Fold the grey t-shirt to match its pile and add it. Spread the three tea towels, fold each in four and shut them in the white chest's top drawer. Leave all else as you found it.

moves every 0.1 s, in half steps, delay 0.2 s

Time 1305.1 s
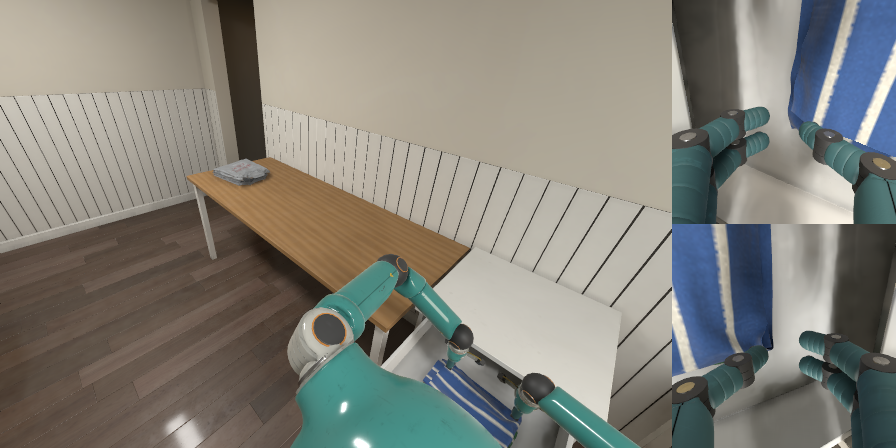C532 R656731365530590531563457564025t500478645i512520647m488520647e656655277 L620731400530590531437543435023t500521645i512480647m488481647e547631398

R494492494 L494492494
R496492496499500501500 L497490494499500501500
R494492494497500503500 L494492494497500503500
R493492496 L494492494497500503500
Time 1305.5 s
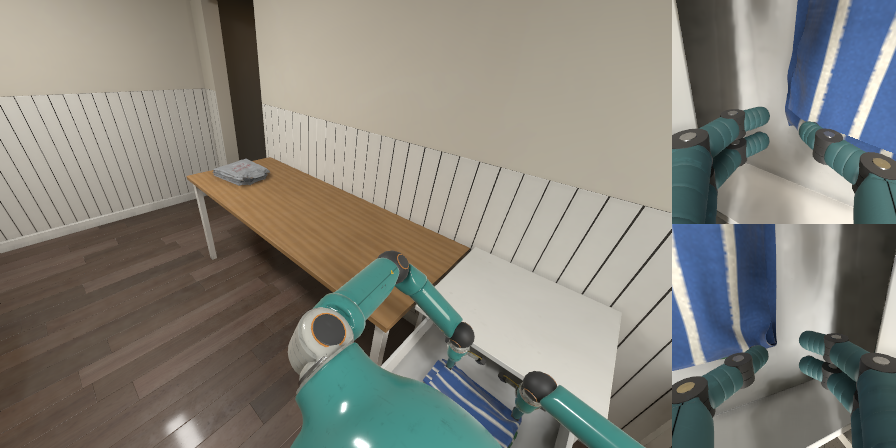C532 R655730363529591529564459565025t500478645i512520647m488520647e656654277 L619730399529591530437541435023t500521645i512480647m488481647e547629398

R494492494499500501500 L494492494
R494492494497500503500 L494492494497500503500
R496490496 L494492494
R494492494497500503500 L496490496499500501500
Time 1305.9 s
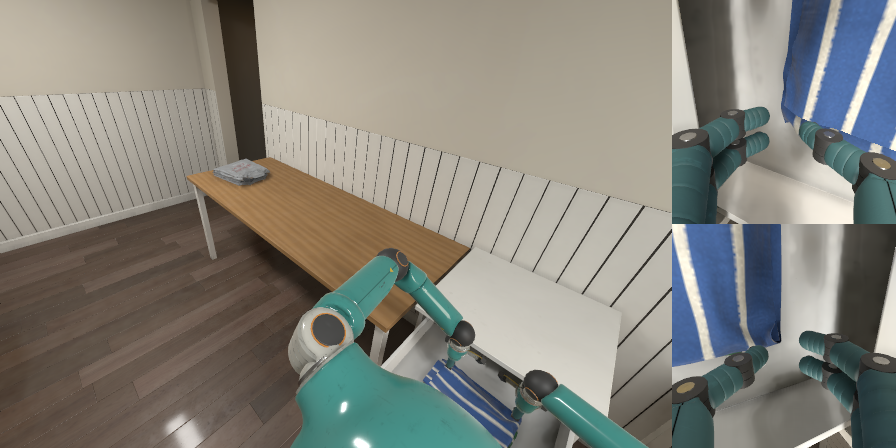C532 R654728362527592528564461566025t500478645i512520647m488520647e657653276 L618728397527592528436539434023t500521645i512480647m488481647e546627399

R494492494 L496492496497500503500
R494492494499500501500 L496492496
R494492494497500503500 L494492494497500503500
R494492494 L494492494
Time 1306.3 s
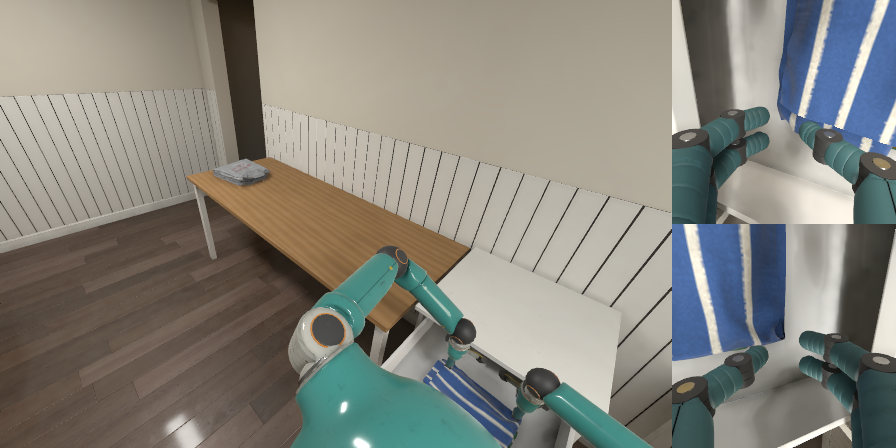C532 R653726361526593527565463566025t500478645i512520647m488520647e657652276 L617726397526593527435537433023t500521645i512480647m488481647e546626399

R496490496497500503500 L494490494497500503500
R496492496 L494490494
R496490496497500503500 L496490496497500503500
R497490494497500503500 L496492496497500503500
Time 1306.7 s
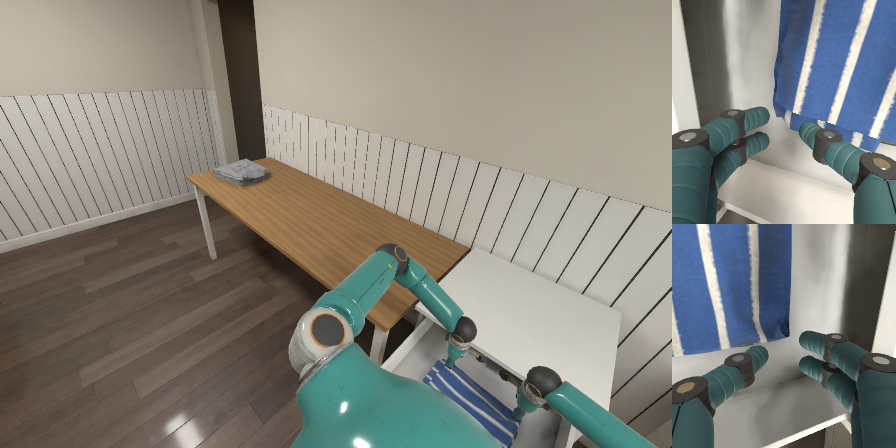C532 R652724360524594525566465567025t500478645i512520647m488520647e658651275 L616724395524594525435535433023t500521645i512480647m488481647e545624400

R499490496497500503500 L494490497497500503500
R496492496497500503500 L494492497497500503500
R496490496497500503500 L494492497497500503500
R496490496497500503500 L496490496497500503500
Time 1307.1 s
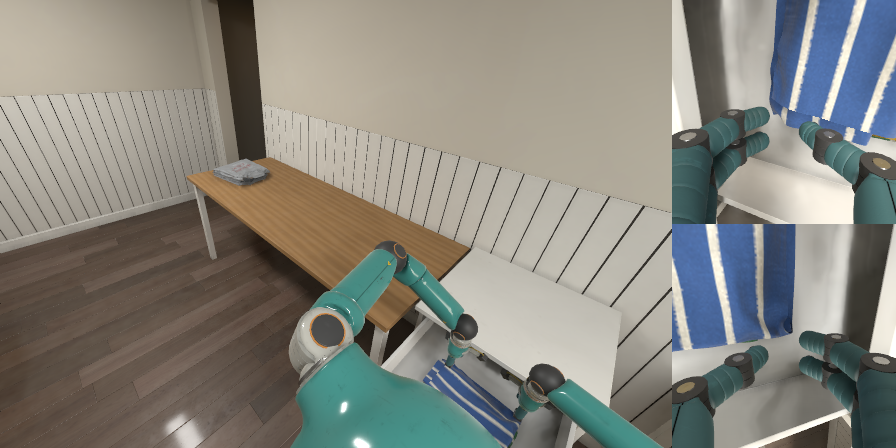C532 R651722359522595523566468568025t500478645i512520647m488520647e659649275 L614722394522595523434532432023t500521645i512480647m488481647e544622400

R497492494496500504500e504486501 L494490497497500503500
R499492493 L494492497497500503500
R499490493497500503500 L494492497496500504500
R499490493497500503500 L494490500
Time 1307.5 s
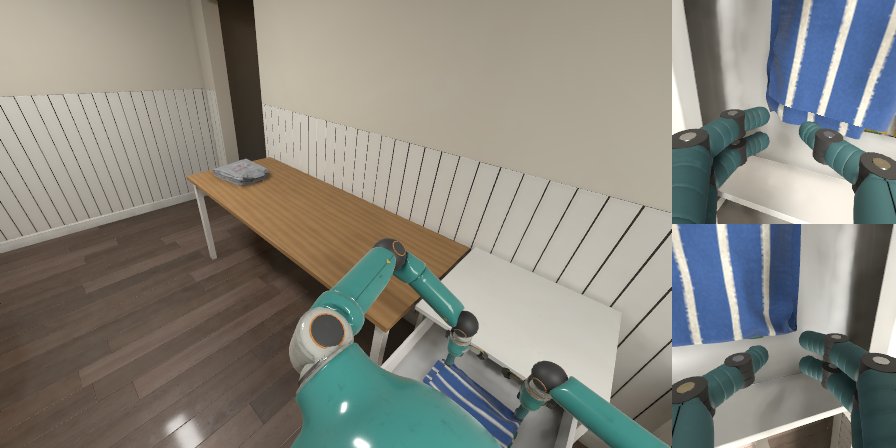C532 R650721358520596521567471569025t500478645i512520647m488520647e659648275 L613721394520596521434529431023t500521645i512480647m488481647e544621400

R499490493497500503500 L494490500497500503500
R499492493497500503500 L493490498497500503500
R500492494497500503500 L493490498497500503500
R499492493496500504500 L493492498497500503500
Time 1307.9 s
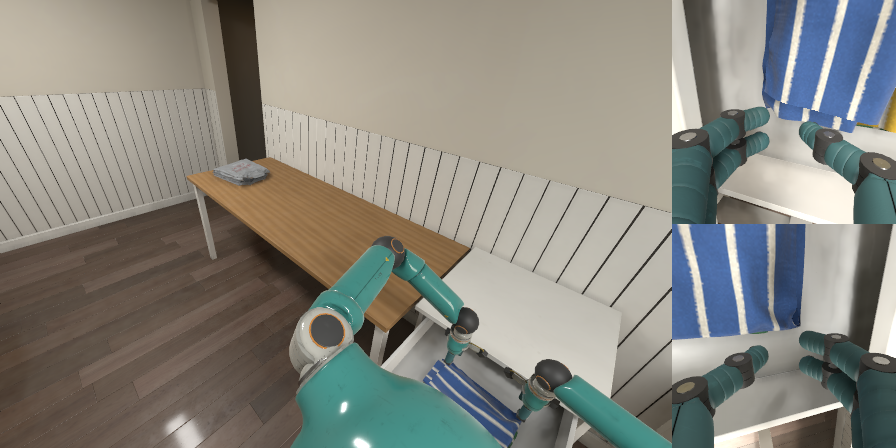C532 R650718356518597518567474569025t500478645i512520647m488520647e660646274 L612718393518597519433526431023t500521645i512480647m488481647e543619401

R499490493 L494492500497500503500
R500490494497500503500 L494492500497500503500
R500492494497500503500 L493490501497500503500
R502492493497500503500 L492492500497500503500
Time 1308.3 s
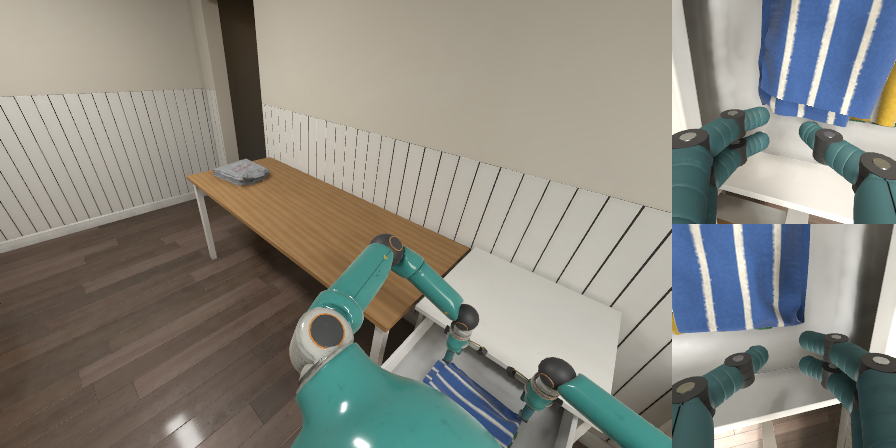C532 R650716355516597517568477570025t500478645i512520647m488520647e661645274 L610717393516597517432523430023t500521645i512480647m488481647e542618402

R500490492497500503500 L492492500497500503500
R500490494497500503500 L494490500497500503500
R500492494497500503500 L494490500497500503500
R502492493497500503500 L494490500497500503500
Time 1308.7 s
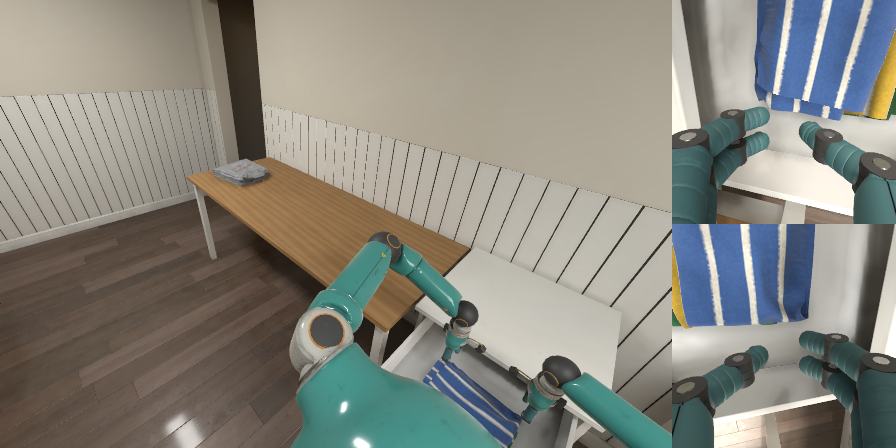C532 R650714353514598514568480570025t500478645i512520647m488520647e661643273 L609714393514598515432520430023t500521645i512480647m488481647e540616402

R500494494497500503500 L494494500497500503500
R500496497
hold
L500500500
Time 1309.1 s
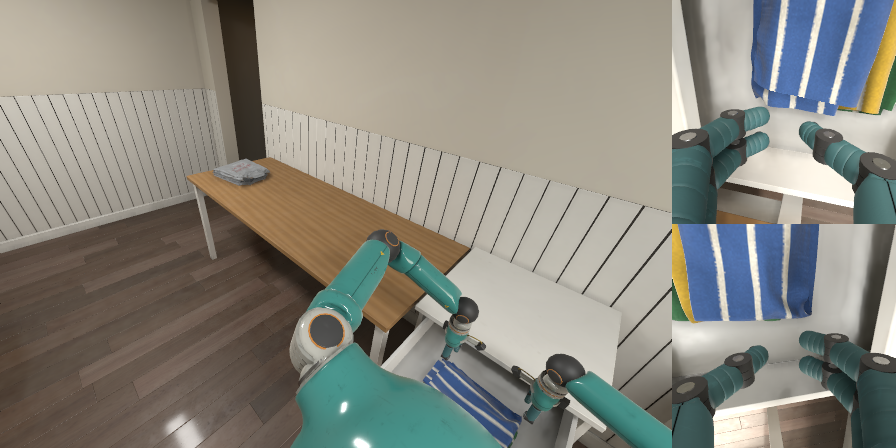C532 R650713352512598512569483571025t500478645i512520647m488520647e662642273 L607713393512598513432518429023t500521645i512480647m488481647e539615403

hold
R501492496499496499500 L493492501500496500500
R502480487499488499500 L483480505497488500500
R500464477497480497500 L470462509496478499500
R501454466496470496500 L456450509493470498500
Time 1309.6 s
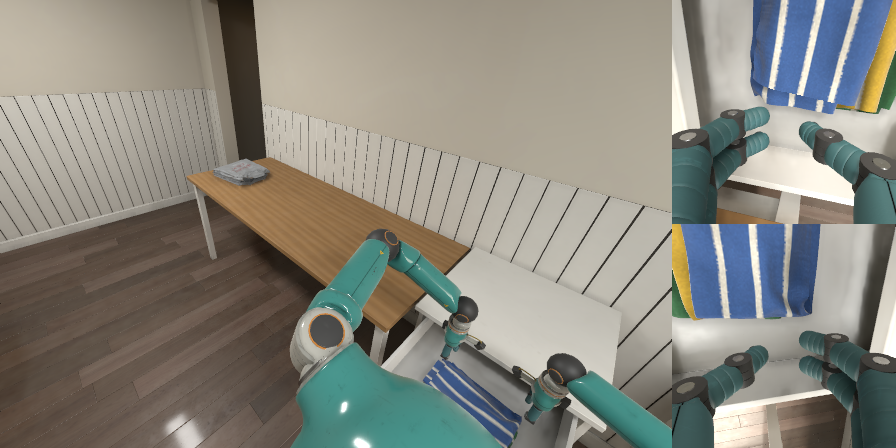C532 R650711351512598512566483573025t500478645i512520647m488520647e662641271 L606711394512599513434517426023t500521645i512480647m488481647e538614404

R501452460496464496500t500502500i500498500m500498500 L448446509492466500500t500501500i500499500m500498500
R498458460496464496500t500506498i500496499m500496499 L445450512492464500500e445458512
R495466460494464494500t500502500i500499500m500499500 L445454512492464500500t500506500i500494500m500494500
R491474459494462494500t500506498i500495498m500495498 L446458510493466501500i500494500
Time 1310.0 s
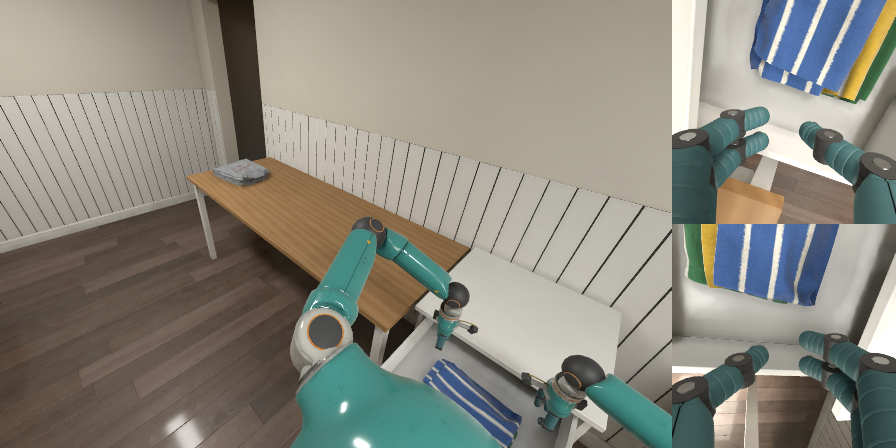C532 R650701343513598513545483587021t500481645i512519646m488518646e666634264 L595700396510599510455514412025t500522645i512480647m488479647e526606407

R489480457494462494500t500499500i500501500m500500501 L445464509494466503500t500507500i500492500m500493500
R488482456496464493500t500503499i500497499m500497499 L443466508493466501500t500507500i500493500m500493500
R485484456496464493500t500500501i500499501m500499501 L442468509493468501500t500507500i500493500m500493500
R482488456496464496500t500502501i500498501m500497500 L442472509494468503500t500508500i500492500m500492500
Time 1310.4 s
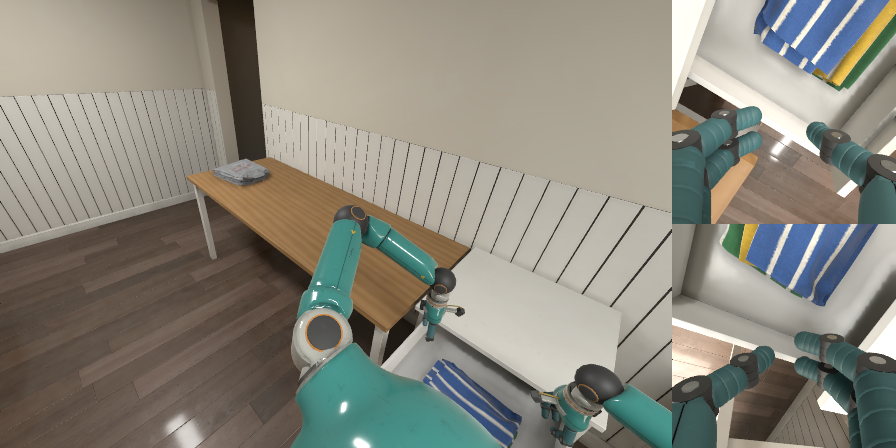C532 R648696333514598514518484597016t500483644i512517646m488516646e667629256 L583692398507599508479509403040t500529645i512472647m488472647e514600408

R484492463496468496500t500502501i500497501m500497501e502480470 L450478506496470501500t500506500m500493500
R488498473497478497500t500501500i500499500m500499500e502484482 L463488502496478501500t500505500i500494500m500494500
R493500484499488499500t500503499i500497499m500497499 L480494502497488500500t500503500
R497500494499494499500t500501500i500498500m500499500 L491500503t500502500
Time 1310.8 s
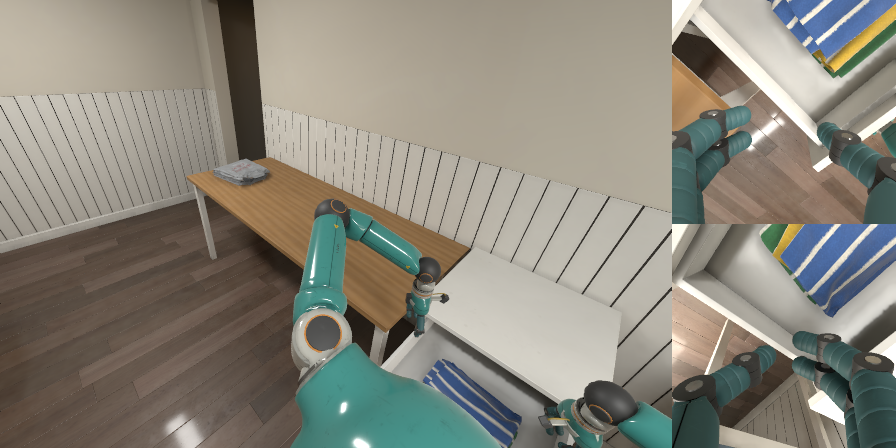C532 R645694326515598515496485599012t500485645i512514646m488514647e668626250 L573687399505600506499506400055t500536645i512465647m488465647e504597409

Rt500504499i500497499m500496499
Rt500509497i500493498m500493498
Rt500500501i500500501m500500501
Rt500501500i500499500m500499500 B499502500
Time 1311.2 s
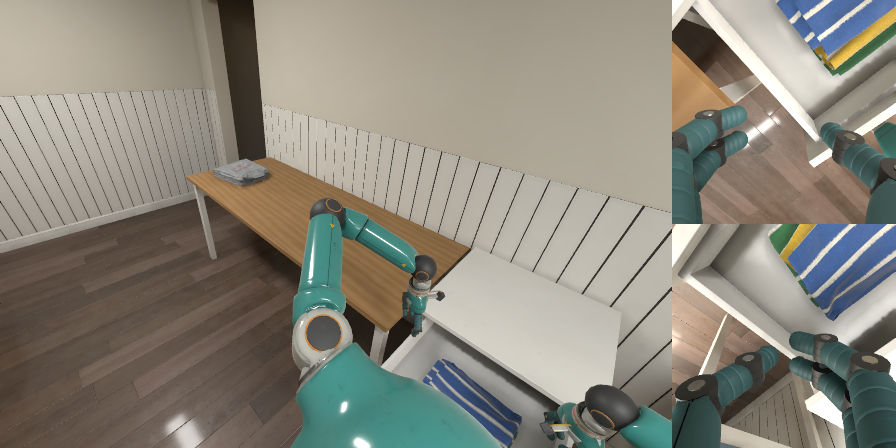C532 R644694325515598515492486599003t500490644i512511645m488510645e668625249 L571687399505600505502505400059t500539645i512462647m488462647e501597409

Rt500495502i500503501m500504501 B495506500
R497500500 B490513500
L496498499500500500500 B485520500
L494498500 B481526500
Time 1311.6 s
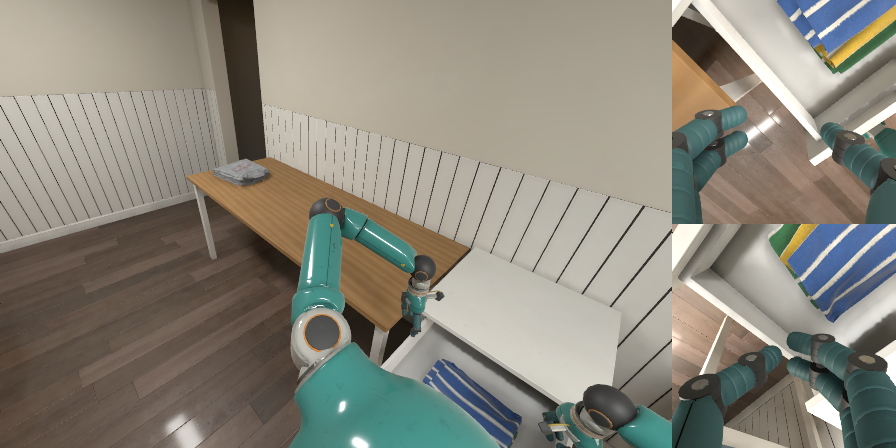C532 R643695325515598515492486599005t500489645i512511646m488510646e667625249 L570687399505600505502505400059t500539645i512462647m488462647e500597409

B478530500
B476532500
B475533500
B475533500
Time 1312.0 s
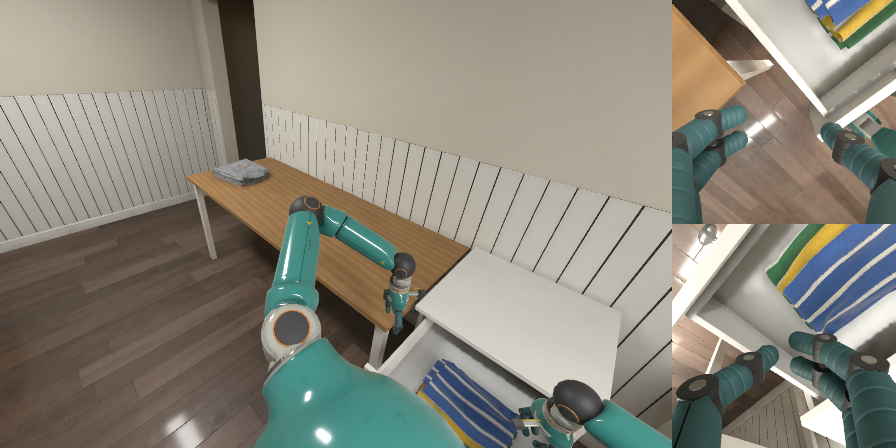C532 R628694327515598515492486599008t500487645i512512646m488512646e654625251 L555687401505600505502505400059t500539645i512462647m488462647e487597410

B476532500
B478529500
B482525500
B486519500
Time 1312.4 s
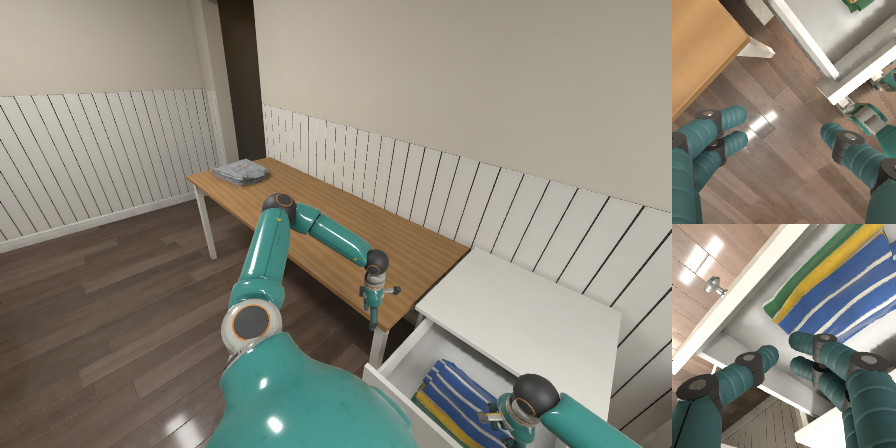C532 R608694329515598515492486599008t500487645i512512646m488512646e632625254 L535687404505600505502505400059t500539645i512462647m488462647e466597413

B491512500
B496505500
hold
hold
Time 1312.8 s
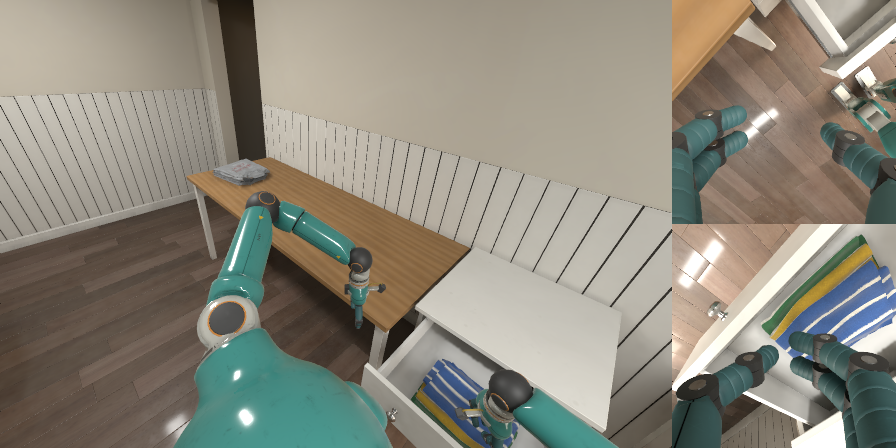C532 R600694330515598515492486599008t500487645i512512646m488512646e625625254 L528687405505600505502505400059t500539645i512462647m488462647e459597414

hold
hold
R494500497500494497500m500499500
R492500491500486492500t500503499i500499499m500498499
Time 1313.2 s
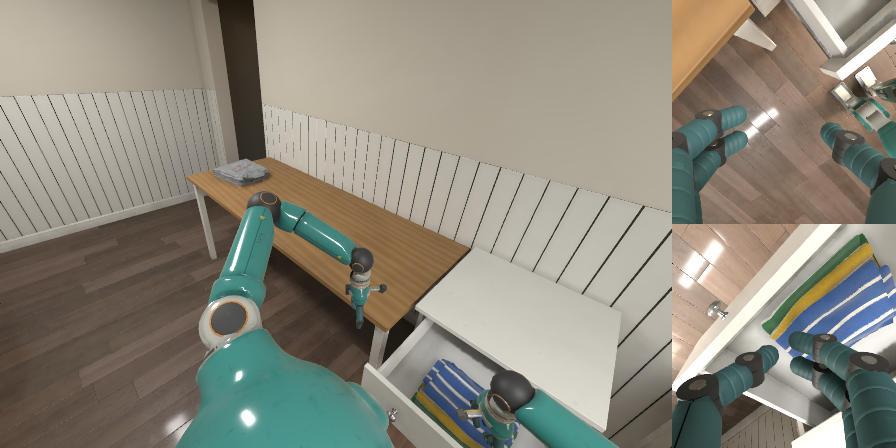C532 R601694330515598515492486599008t500487645i512512646m488512646e625625254 L529687405505600505502505400059t500539645i512462647m488462647e459597414

R490502487500478489500t500501500i500499500m500499500
R489504486500474486500t500503499i500499500m500498500
R486510483500472486500t500500501i500499501m500499501
R485512484500470486500t500502500i500499500m500499500
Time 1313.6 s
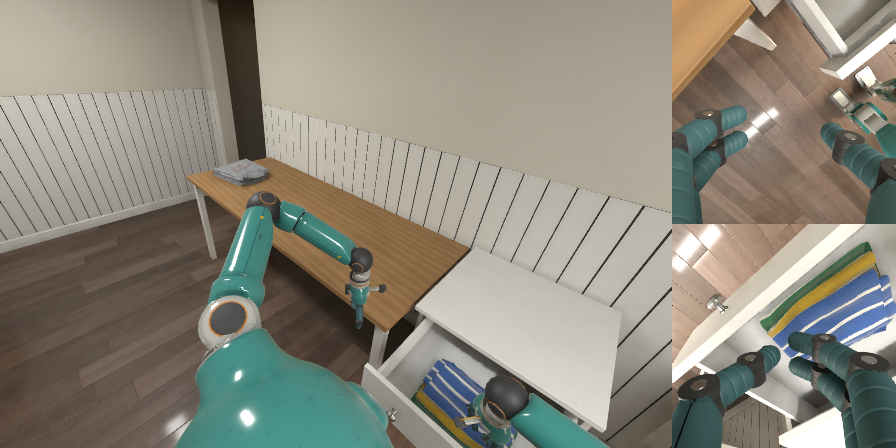C532 R599695328520596518477487596005t500489645i512511646m488511646e625625254 L528687405505600505502505400059t500539645i512462647m488462647e459597414

R485514484500468483500t500500501i500499500m500499500
R486516486500468483500t500502499i500498499m500497499
R486520486500468483500t500502500i500498500m500497500
R487520487500470486500t500504500i500496500m500496500
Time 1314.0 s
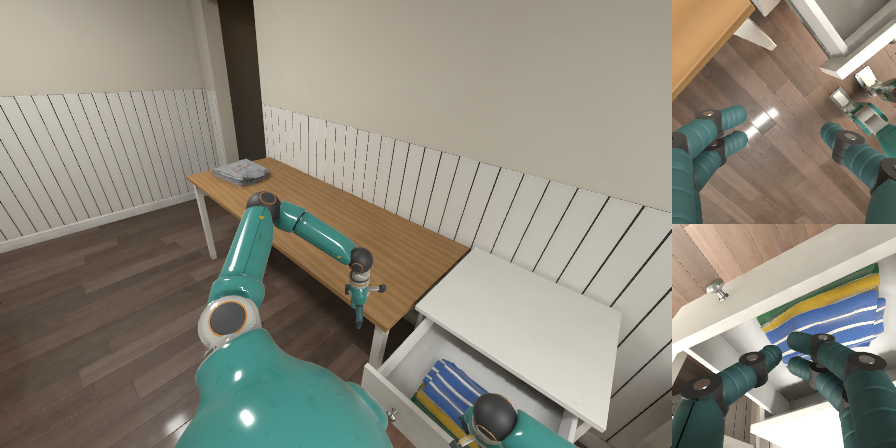C532 R596697325526594523456490589004t500490645i512511646m488510646e625626252 L528687405505600505502505400059t500539645i512462647m488462647e459597414

R492512491500482492500i500497501m500496501e497528489
R499504496t500503500i500496500e495546483
Ri500499500m500499500e492556483
R500500500499500499500t500506498i500496498m500495498e489558483
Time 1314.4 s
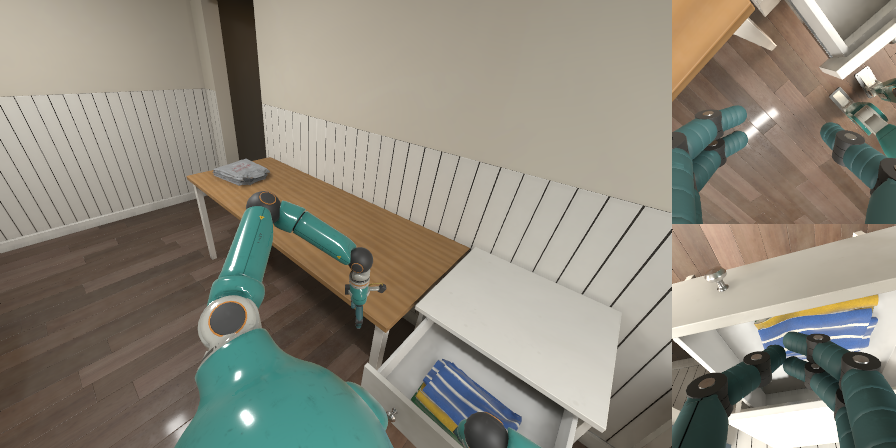C532 R594700323530591528441494581000t500493645i512507647m488506647e625630250 L528687405505600505502505400059t500539645i512462647m488462647e459597414

Rt500509496i500493497m500492496e485560484
Rt500510495i500493497m500492496e483560483
Rt500503499i500498500m500497499e482564484
Rt500501500i500499500m500499500e479564487
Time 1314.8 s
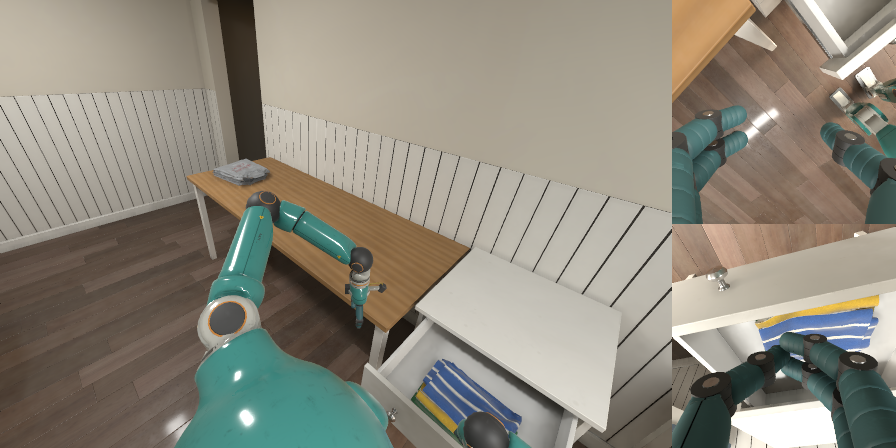C532 R594700323530591528441495581000t500497644i512504645m488504646e621646246 L528686405505600505502505400059t500539645i512462647m488462647e459596414

Ri500499500e476564490
Rm500498499e472566491
R499504499500496497500e470558490
R494514494500484492500e482532481
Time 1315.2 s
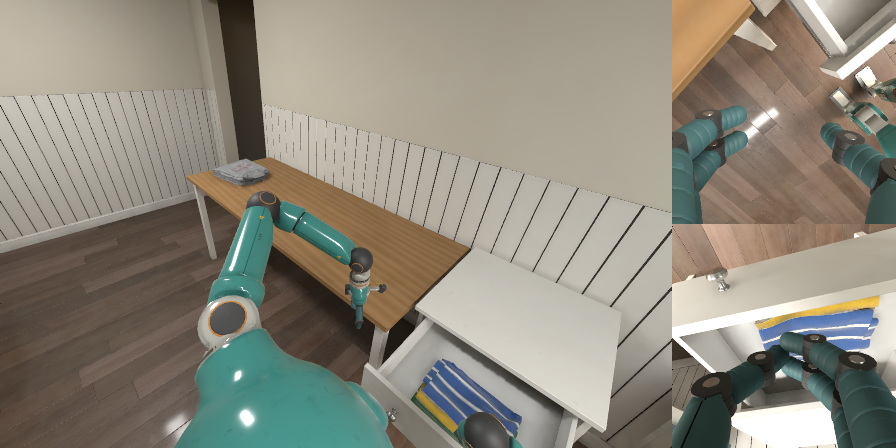C532 R594700323530591528441495581000t500496645i512505646m488504647e616660243 L528687405505600505502505400059t500539645i512462647m488462647e459597414

R489524488502474484500
R486532488509476480500e479526461
R483536491516484479500e434580444
R482550490522494476500e408598431
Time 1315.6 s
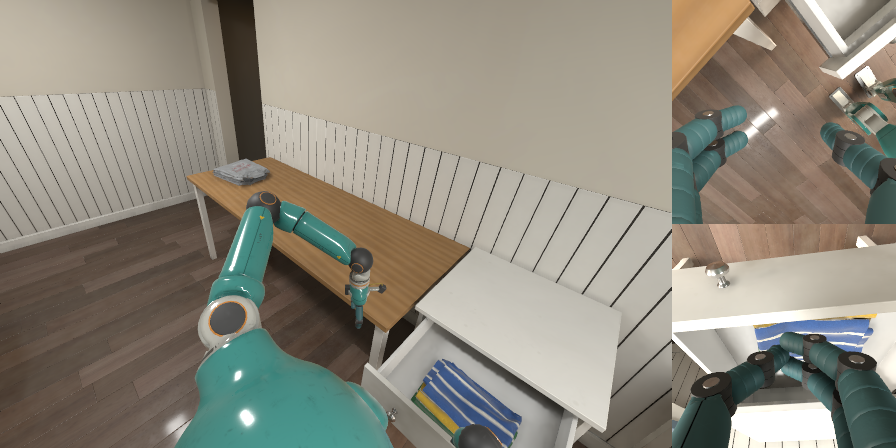C532 R593705321535587535430499571000t500496645i512505646m488504647e612666238 L528687405505600505502505400059t500539645i512462647m488462647e459597414

R486560488524500474500e419566431
R487566493526500472500
R492568497527500474500
R496570499526500475500
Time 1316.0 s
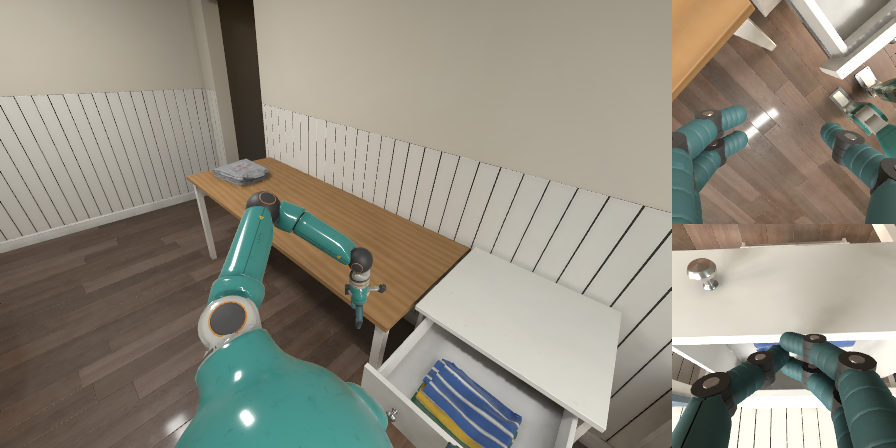C532 R590717320548572549428500570000t500496645i512505646m488504646e595681224 L528687405505600505502505400059t500539645i512462647m488462647e458597414

R499568499526500475500
R500562500524498476500
R501552501520498481500
R503542503516500485500
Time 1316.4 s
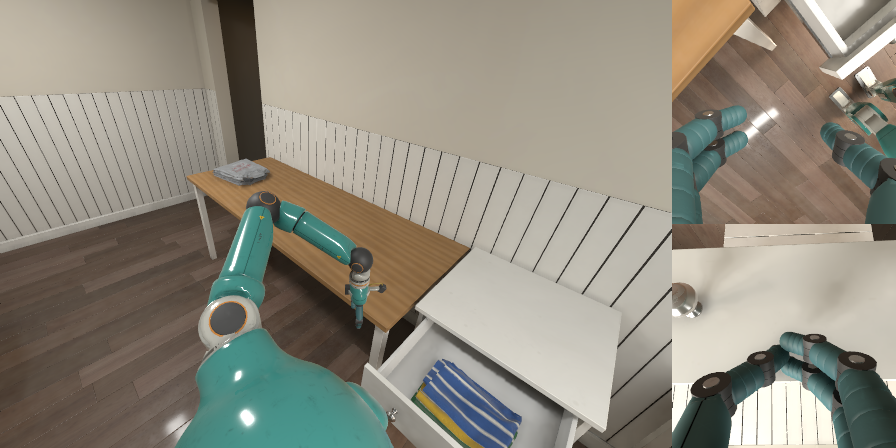C532 R590731320560552561428500570000t500496645i512505646m488504646e583686216 L528687405505600505502505400059t500539645i512462647m488462647e458597414

R504530501510500490500
R501514501
R501504501501500499500
hold
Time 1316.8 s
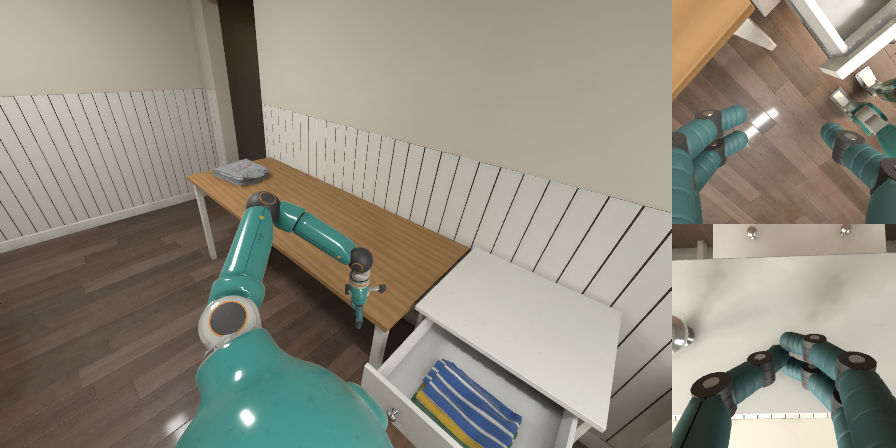C532 R590737320563543565428500570000t500496645i512505646m488504646e579689215 L528687405505600505502505400059t500539645i512462647m488462647e458597414

hold
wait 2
R501498499
hold
R500498500
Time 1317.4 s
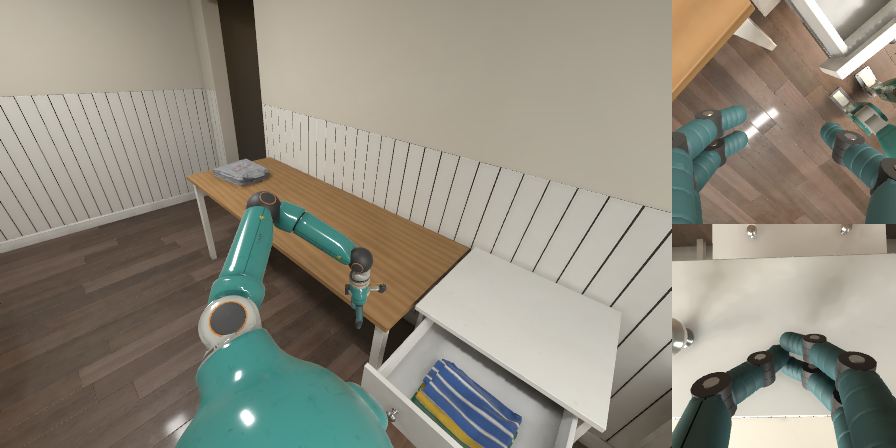C532 R590737320563542565428500570000t500496645i512505646m488504646e579689215 L528687405505600505502505400059t500539645i512462647m488462647e459597414

hold
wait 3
E490491
E466470
E439445
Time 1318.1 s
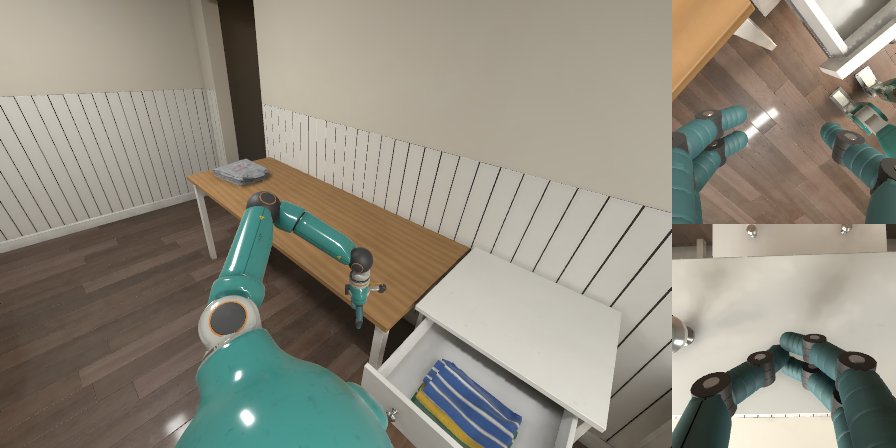C532 R590737320563542565428500570000t500496645i512505646m488504646e579689215 L528687405505600505502505400059t500539645i512462647m488462647e459597414

E424432
E433440
hold
hold
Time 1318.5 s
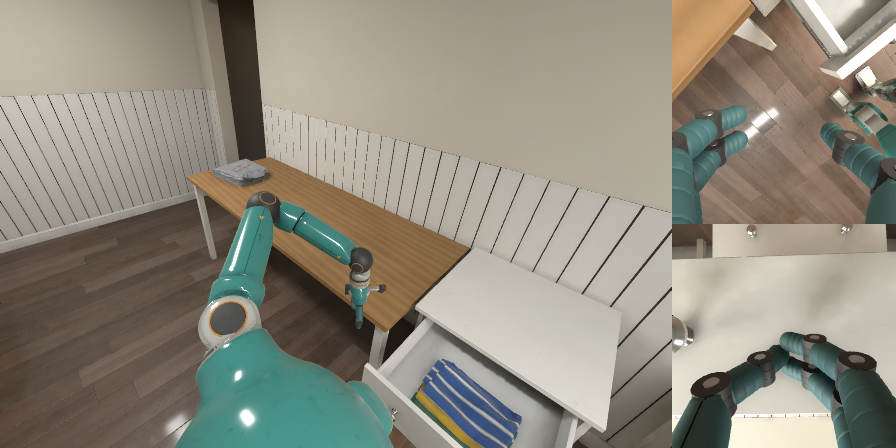C532 R590737320563542565428500570000t500496645i512505646m488504646e579689215 L528687405505600505502505400059t500539645i512462647m488462647e459597414

hold
hold
hold
hold
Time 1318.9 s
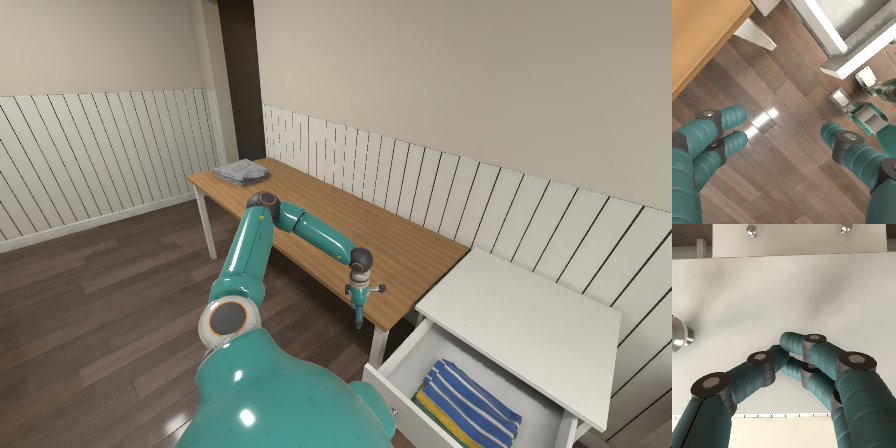C532 R590737320563542565428500570000t500496645i512505646m488504646e579689215 L528687405505600505502505400059t500539645i512462647m488462647e459597414

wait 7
R502500501
R505502504
R508502506
R507500508
R509500509503500499500
R509502509
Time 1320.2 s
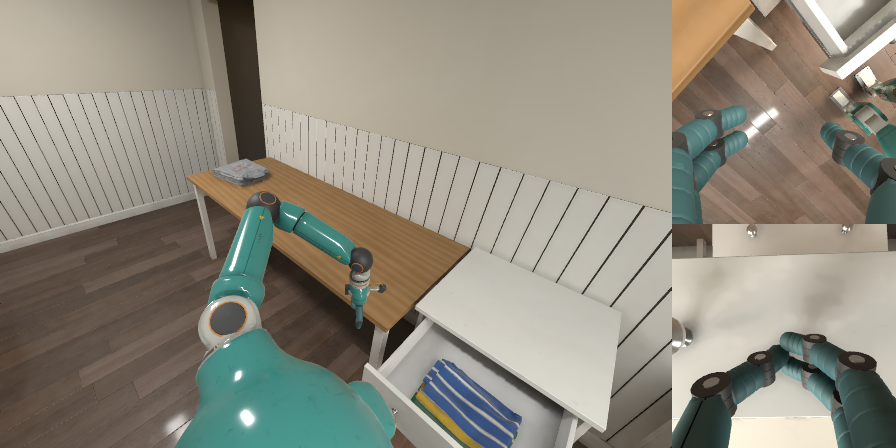C532 R591737321563542565428500570000t500496645i512505646m488504646e579689216 L528687405505600505502505400059t500539645i512462647m488462647e459597414

R509502509
R511500510
R514500511
R518500513501500498500
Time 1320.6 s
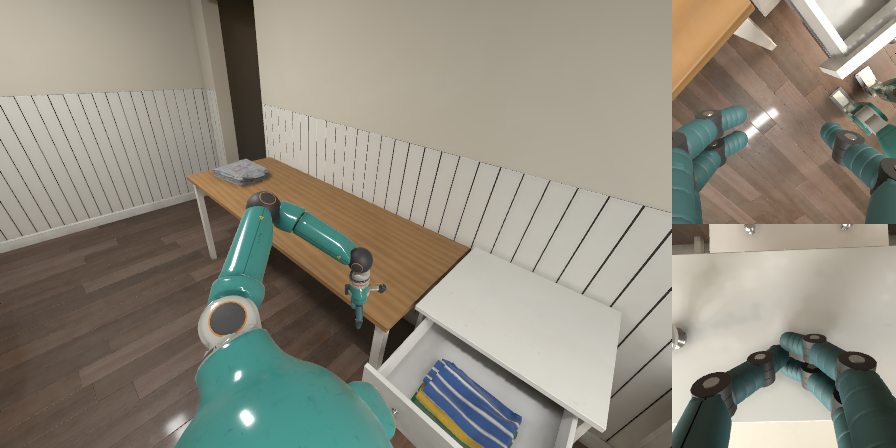C532 R592737322563541565428500570000t500496645i512505646m488503645e579689217 L528687404505600505502505400059t500539645i512462647m488462647e459597414

R521500512
R519500511
Rm500499501
Rt500502499m500500501
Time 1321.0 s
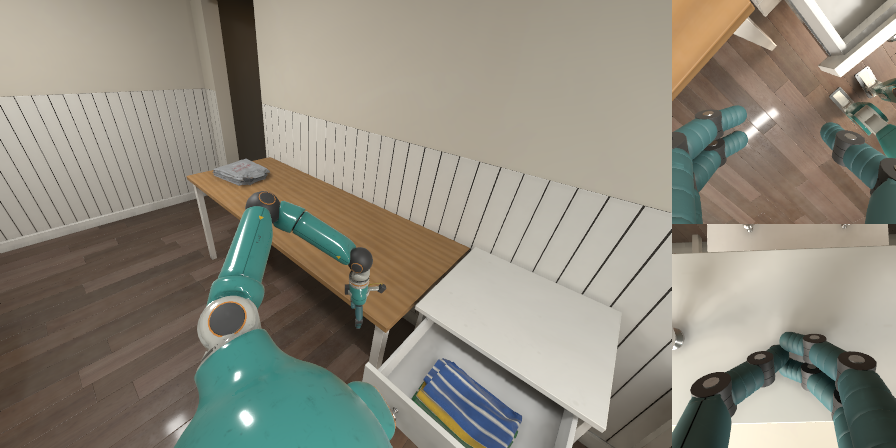C532 R593738324563541566428500569000t500495645i512505646m488503645e580689218 L528686404505600505502505400059t500539645i512462647m488462647e458597414

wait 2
R517500511
R523500516
R529500523e519498520
R533500527
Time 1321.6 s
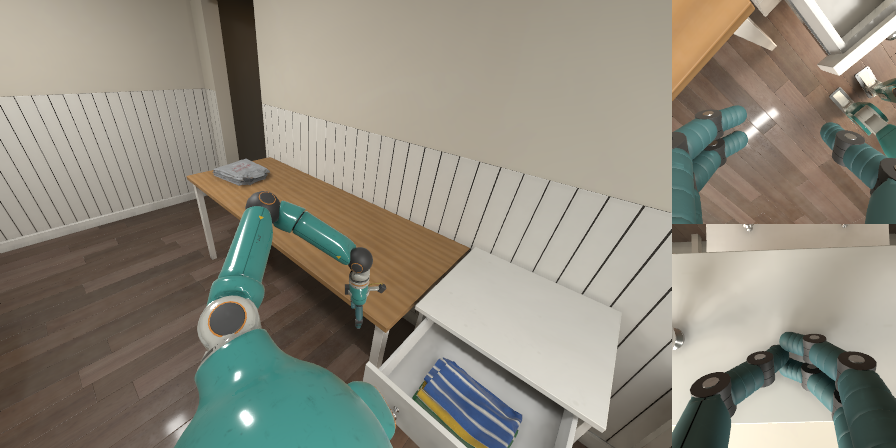C532 R594738324563541566428500569000t500495645i512505646m488503645e580690219 L528686404505600505502505400059t500539645i512462647m488462647e458597414

R537500529t500501499
R538500532
R538500532
R539500530
